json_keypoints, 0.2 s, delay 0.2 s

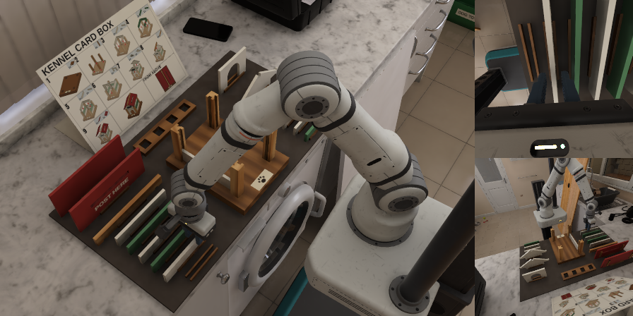R 430 283 73, 0 0 -100, 100 -6 0, 24. Base. Camera 25 716 1213, 32 -49 -81, -84 -54 0
{"arm": {"points": [429.7, 283.0, 192.5, 408.0, 284.0, 72.5, 451.9, 281.2, 72.6]}, "base": [0.0, 0.0, 0.000]}

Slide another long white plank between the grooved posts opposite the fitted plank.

{"arm": {"points": [428.8, 281.9, 184.5, 407.3, 283.6, 64.5, 451.2, 280.6, 64.6]}, "base": [0.0, 0.0, 0.001]}
